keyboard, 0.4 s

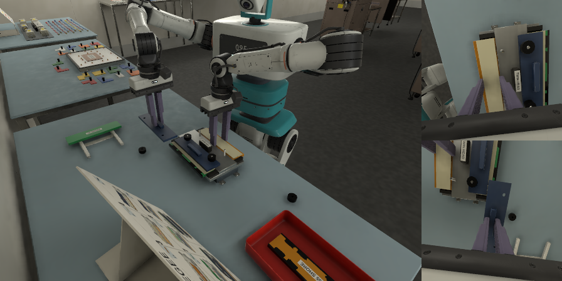R -187 446 733, 0 100 0, -80 0 -60, 13. L 28 499 695, -3 100 -2, -80 -3 -60, 39. Base. Camera 1404, 0 59 81, 100 0 0

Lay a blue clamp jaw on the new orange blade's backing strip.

R> x13 L> f1 z15
